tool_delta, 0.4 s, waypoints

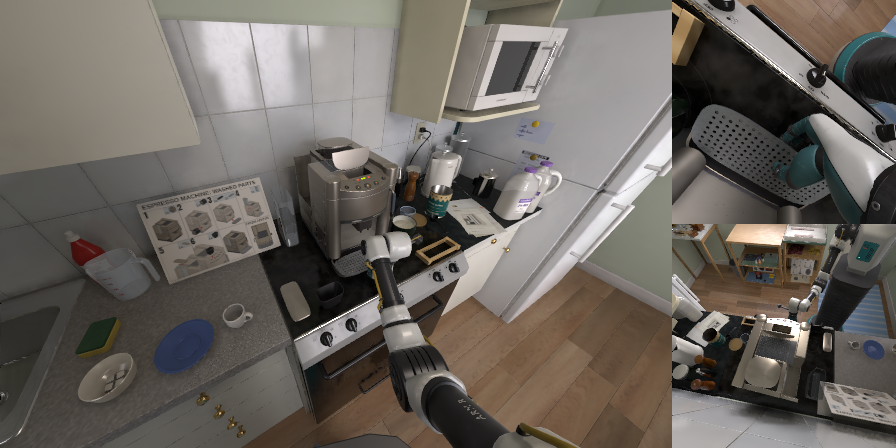R 131 622 582, -38 50 78, 25 86 -44, 15, tips 15 31 124, 24 62 126, 6 61 125, -10 40 66, -21 39 60. Base. Camera 1576, -1 60 80, 100 1 0

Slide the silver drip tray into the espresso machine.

R501510499500500500499t500500500i500499500m501501500r500500499l499500499 B500500500
